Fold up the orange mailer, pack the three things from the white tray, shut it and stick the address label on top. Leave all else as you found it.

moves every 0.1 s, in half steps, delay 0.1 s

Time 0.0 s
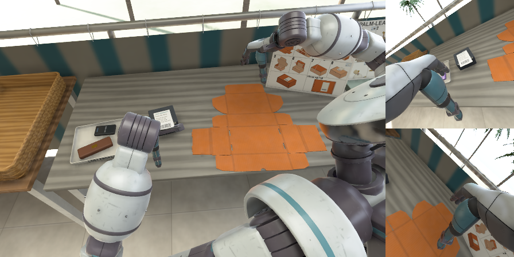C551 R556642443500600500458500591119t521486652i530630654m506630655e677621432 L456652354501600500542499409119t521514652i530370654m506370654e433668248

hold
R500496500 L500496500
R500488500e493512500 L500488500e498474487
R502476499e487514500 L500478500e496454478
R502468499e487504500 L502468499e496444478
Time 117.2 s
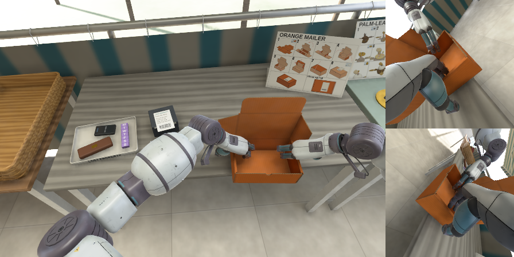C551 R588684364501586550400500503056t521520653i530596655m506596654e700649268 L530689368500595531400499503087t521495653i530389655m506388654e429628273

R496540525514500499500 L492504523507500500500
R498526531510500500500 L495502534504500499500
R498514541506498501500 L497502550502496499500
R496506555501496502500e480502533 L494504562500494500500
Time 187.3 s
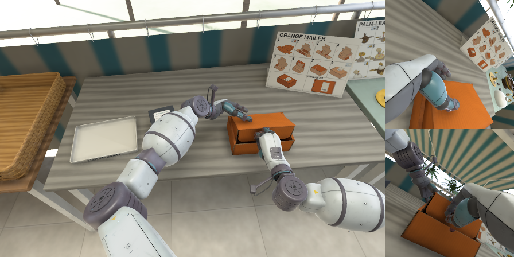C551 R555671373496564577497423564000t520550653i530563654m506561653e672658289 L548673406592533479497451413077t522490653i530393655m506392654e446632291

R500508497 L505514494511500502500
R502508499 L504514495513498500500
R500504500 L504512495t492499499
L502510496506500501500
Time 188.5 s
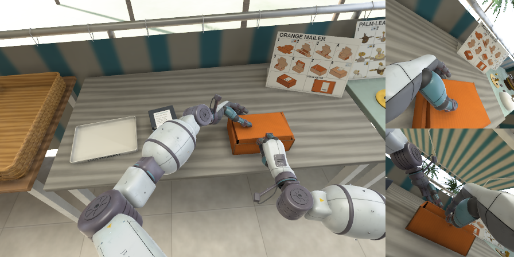C551 R558671365496566575496425566000t520550653i530565654m506563654e676658286 L549675404590542488501470405077t517490653i530393655m505393654e442633286

R552470503474500499500t500491500i500510501m500510501e549462508 L498498494528498511500t498502500m501500500
R568464517467500500500t500485501i501517502m500516501e559446518 L501502494528498511500t499502500
R571460522463500498500t500486501i500514500m500514500e558440521 L501502494528498511500t499502500
R571458522462500496500e557438522 L501502494528498511500t500501500
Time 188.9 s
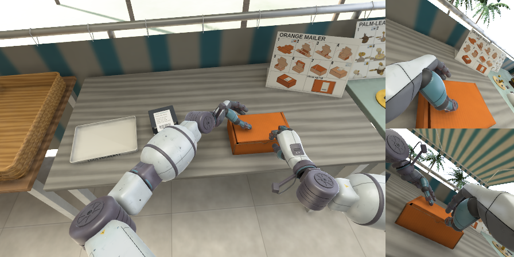C551 R571664367496581558496442581021t520537653i531580656m506578655e687648288 L548675403586551499504490401078t518491653i530393655m506393655e439633282

R568458521463500498500t501497500i499502499e552436523 L502500496528498511500t500501500
R546474515474500499500t501500500 L502502493527500510500
R519490506 L502502496527500510500t499500500
Ri500499500 L502504496518498507500t498500500
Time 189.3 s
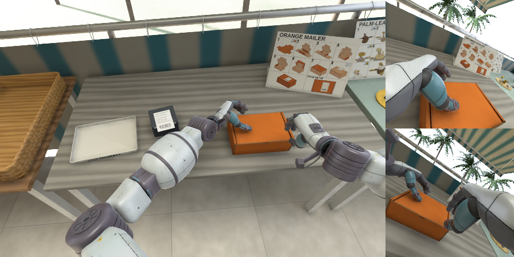C551 R581658369497591542495458590026t521535653i530582655m506581654e695639291 L548674403582556510505510401080t523493653i530393655m506393655e438635279

R498500501
hold
L505508504503500500500
L504508502t494500499
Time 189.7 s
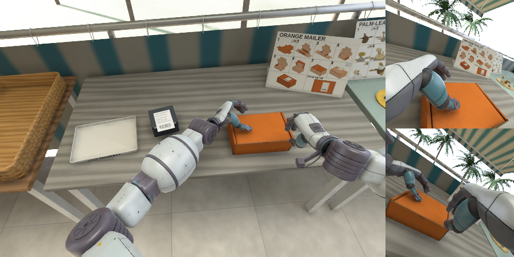C551 R581658369497591542495458590026t521535653i530581655m506581654e695639291 L548674403582557511505512401078t524492654i530393655m506393655e438636278

hold
R501500502 L501506502t495500499i500501500m500501500
R511498514489494496500 L501484502503498500500t497496500i500505500m500505500
R524496532475486494500 L500458503504496502500t497493500i500508500m500508500
R533492540470480493500 L483446498505494504500t500490500i500510500m500510500
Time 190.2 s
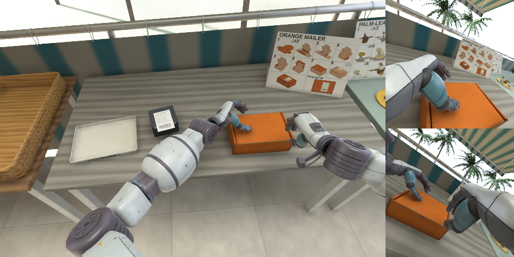C551 R583658370498593537491463592026t521535653i530581655m506581654e697634294 L548672403581557512506513401073t521489653i530397655m506396655e438637277

R533494538468480494500 L463456490508492507500t500489500i500511500m500510500
R533492538468480494500e525438526 L437470482511490512500t500489500i500511500m500511500
R530492537470480493500e519442528 L415482476514490515500t500490500i500511500m500511500
R532494539470480493500 L405488476515488516500t500491500i500505500m500505500
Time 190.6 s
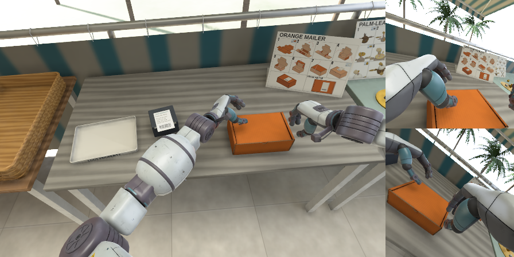C551 R590657378499599514475486596026t521535653i530581655m506581654e703621299 L538663401576561521511520403046t521476653i530411655m506410655e432637267

R530496537470480493500 L403492478515488516500t500497500i500504500m500505500
R529494536474478495500 L405490476516488518500t500498500
R524496532479476496500 L405490476516488518500t500501500i499500500m499500500
R519498528487472500500 L405492476515488516500t500497500i500502500m500501500
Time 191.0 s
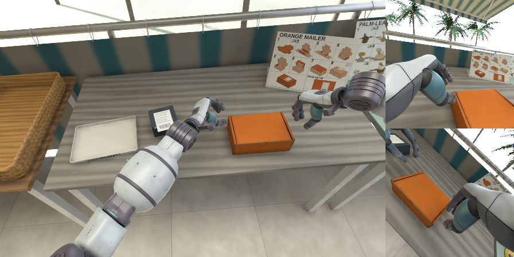C551 R597657385504600494460507591026t521535653i530581655m506581654e703614305 L515661396565567536516533407035t521471653i530416655m506416655e425636252

R512498526493470500500 L405492476515488516500t500500501i500501500e474490435
R510502523498468501500 L405492476514486519500t500500501m500501500e479492436
R507502520502464503500 L405492476514486519500t500498500e486498435
R506502518504464505500 L406492478515488516500
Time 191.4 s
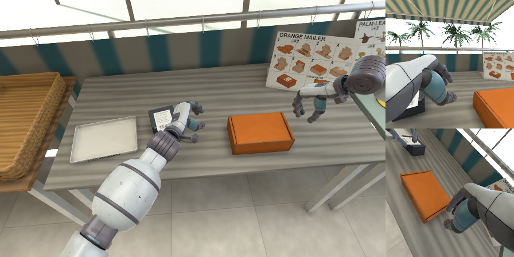C551 R599656390506599491439511579026t521535653i530581655m506581654e703611306 L494659392551571549520546413034t521470654i530417655m506416655e420634237

R506504518504464505500 L406494478515488516500
R507502520504464505500 L406492478516486518500
R507502520504464505500 L406494478516486518500
R506502521504464505500 L406494478516488518500
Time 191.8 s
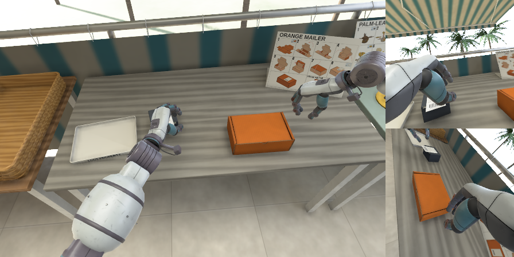C551 R601657394504600495420506559026t521535653i530581655m506581654e702611307 L472658387537570561521558421031t521468653i530417655m506416655e420636224

R504504519502462503500 L407494480513488518500
R506504518502462503500 L436496485510490513500
R507502520502464503500
R508502521502464503500 L498502501
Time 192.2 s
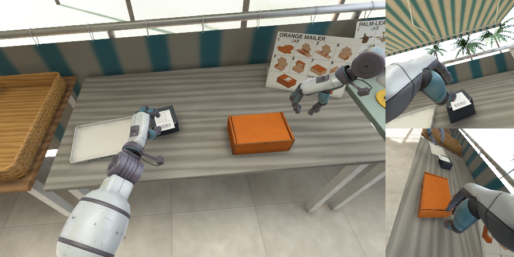C551 R602657398502600498406503534026t521535653i530581655m506581654e699612310 L455656384525567570520567428031t521468653i530417655m506416655e421638216

R507502522504464505500e477496522
R505504514502476503500
R501500504
hold
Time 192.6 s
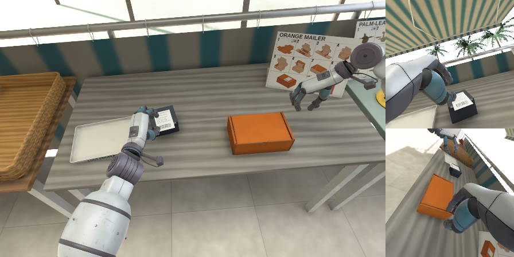C551 R603658402499600500401499514026t521535653i530581655m506581654e695611313 L455656384524567570520567428031t521468653i530417655m506416655e422639216

hold
hold
hold
hold
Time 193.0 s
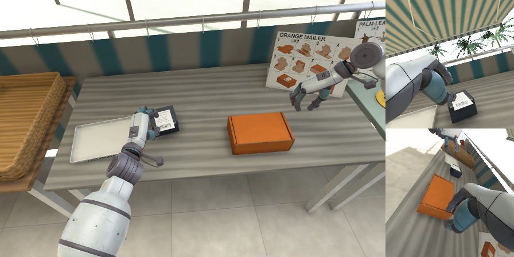C551 R603657402500600500401500514026t521535653i530581655m506581654e695611313 L455656384524567570520567428031t521468653i530417655m506416655e422639216

hold
hold
L513534508510498503500e538548501
L525568516519498506500e587600500
L531588522522498506500e624628502
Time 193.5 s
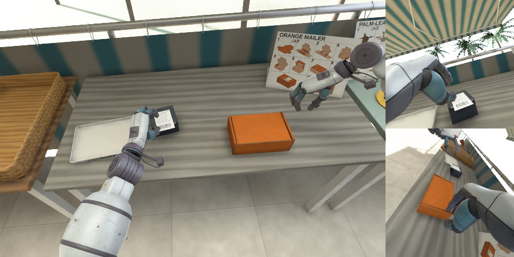C551 R603657402500600500401500514026t521535653i530581655m506581654e695612313 L457661385523564573519570432031t521468653i530417655m506416655e430649216

L529584526522496506500
L524574525519496506500
L515554526514498505500
L502534529507498502500
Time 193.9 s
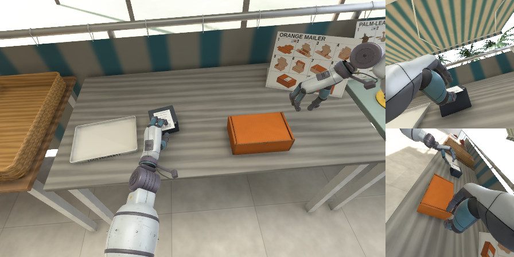C551 R603657402500600500401500514026t521535653i530581655m506581654e695611313 L462677391519554582517581443031t521468653i530417655m506416655e455669220

L493524530
L492512523
L497504510500500500500
hold
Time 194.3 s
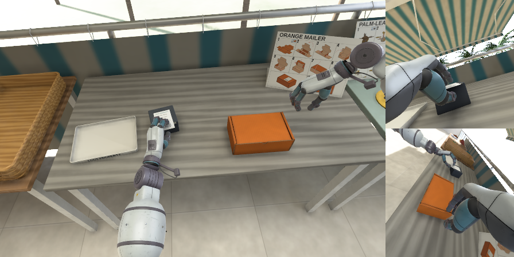C551 R603657402500600500401500514026t521535653i530581655m506581654e695611313 L462682396518552583517582445031t521468653i530417655m506416655e457670225

L499498498t500499500m500501500
Lt500496500i500504500m500504500
Lt500495500i500505500m500505500
Lt500495500i500505500m500505500
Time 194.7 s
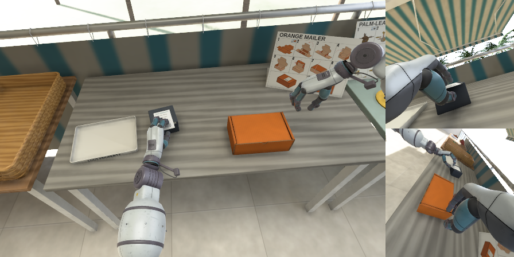C551 R603657402500600500401500514026t521535653i530581655m506581654e695611313 L462681396518552583517582445026t522466653i530419655m506419655e457670225

Lt500495500i500505500m500505500
Lt500495500i500505500m500501500
Lt500495500i500505500m500500499
Lt500495500i500505500
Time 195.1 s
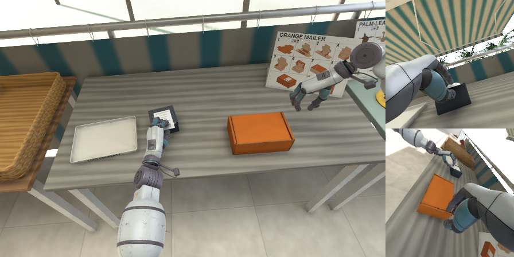C551 R603657402500600500401500514026t521535653i530581655m506581654e695611313 L462681396518552583517582445016t522459653i530425655m506421655e457670225

Lt500495500i500506500
Lt500495500i500506500
Lt499495500i500501500
Lt499495500
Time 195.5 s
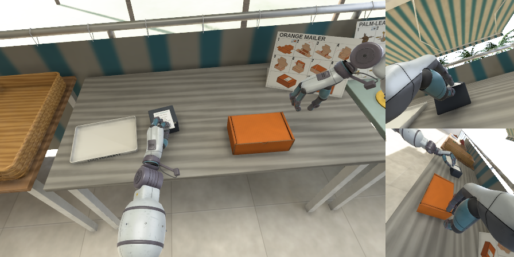C551 R603657402500600500401500514026t521535653i530581655m506581654e695611313 L462681396518552583517582445008t522454654i530430655m506421654e457670225

Lt500498499i500505499
Lt500494497i500508497m500502499
Lt501491496i499511496m500503499
Lt501489496m500503499
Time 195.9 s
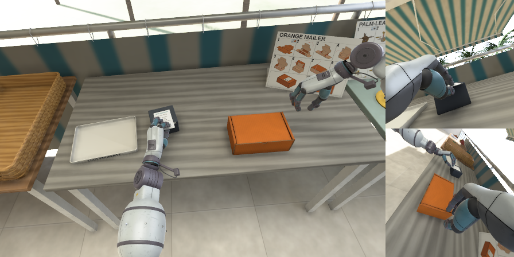C551 R603657402500600500401500514026t521535653i530581655m506581654e695611313 L462681396518552583517582445005t522452653i530431655m506422654e457670225

hold
L500504500i500510497
hold
hold
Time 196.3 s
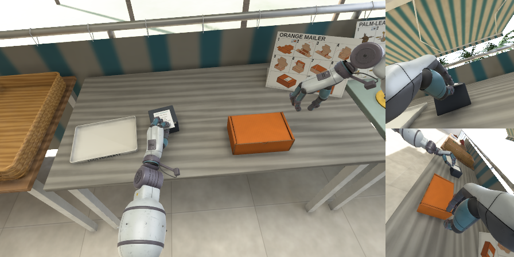C551 R603657402500600500401500514026t521535653i530581655m506581654e695611313 L462681396518552584517582446002t522450652i530431655m506423653e457670225

L498494504
L497476510
L495462514t500492498
L495456516
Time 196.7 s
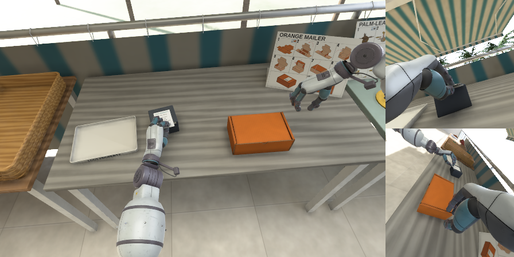C551 R603657402500600500401500514026t521535653i530581655m506581654e695611313 L461677397518552584517582445000t522448652i530434655m506424653e455668226

L495450514t500498499i500505498m500499500
L496444515
L495442514
L495440514t501500500i499503499m500499501
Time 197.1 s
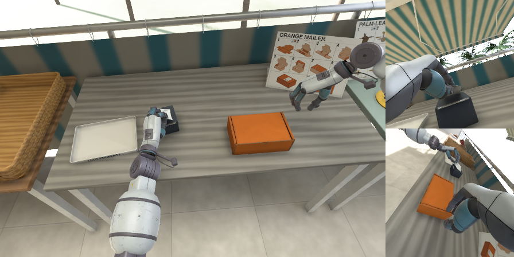C551 R603657402500600500401500514026t521535653i530581655m506581654e695611313 L460666401518552583517582445000t521449652i530434654m506423653e448664229

L496430508
L500416500
L504434495t501498500i500503499e460466500
L502472496
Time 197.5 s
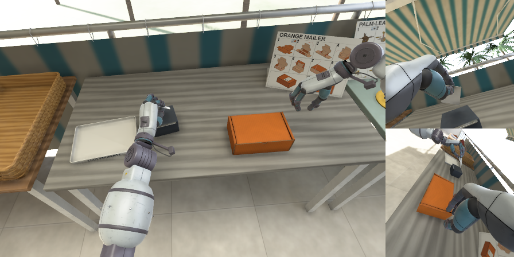C551 R603657402500600500401500514026t521535653i530581655m506581654e695611313 L460650402518552583517582445001t521450652i529434654m506422654e439656231

hold
Lt501499500
Lt501498500m500501500
L500498500
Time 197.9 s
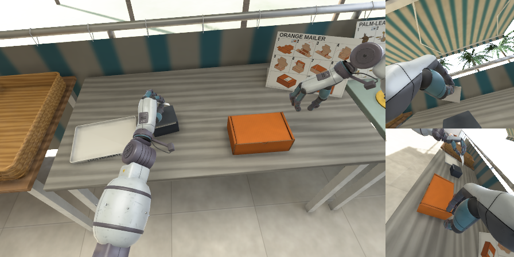C551 R603657402500600500401500514026t521535653i530581655m506581654e695611313 L460649402518552583517582445001t521450653i530434654m506422654e438656231

hold
L499496498t501497499i500504499
Lm500501500
hold
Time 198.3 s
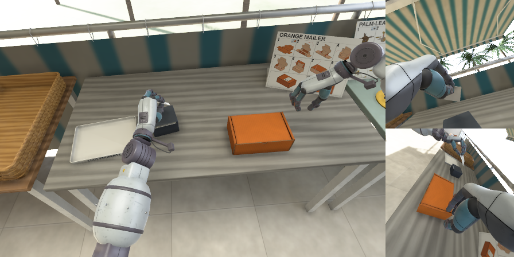C551 R603657402500600500401500514026t521535653i530581655m506581654e695611313 L460648402518552583517582445001t521450653i530435655m506423654e438655231

hold
hold
L545502496500502500500
L588502494500504500500
